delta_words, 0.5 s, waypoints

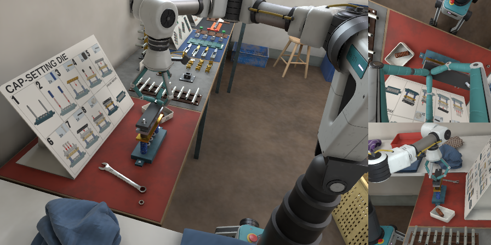R -46 474 703, 0 100 0, -41 0 -91, 7, tips 0 -8 166, 9 5 167, -10 5 167. Base. Camera 597, 6 60 80, 100 -9 0

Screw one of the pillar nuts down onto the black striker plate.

R down 1 ccw 57 open 8t500495500i504503500m496503500 B500500500
